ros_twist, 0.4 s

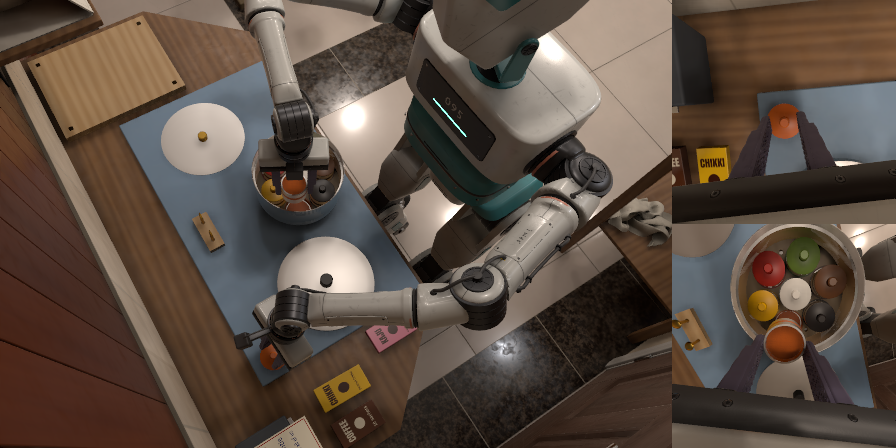R 430 -108 154, 0 0 -100, -86 52 0, 55. L 649 141 57, 21 0 -98, 0 -100 0, 36. Base. Camera 711 334 1259, -26 -27 -93, -82 57 6

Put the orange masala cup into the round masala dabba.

right_twist: {linear: {x: -0.013, y: 0.010, z: -0.003}, angular: {x: -0.01, y: 0.00, z: -0.05}}
right_gripper: {position: 0.045}
left_twist: {linear: {x: 0.000, y: 0.000, z: 0.000}, angular: {x: 0.00, y: 0.00, z: 0.00}}
left_gripper: {position: 0.036}
cmd_vel: {linear: {x: 0.000, y: 0.000}, angular: {z: 0.000}}
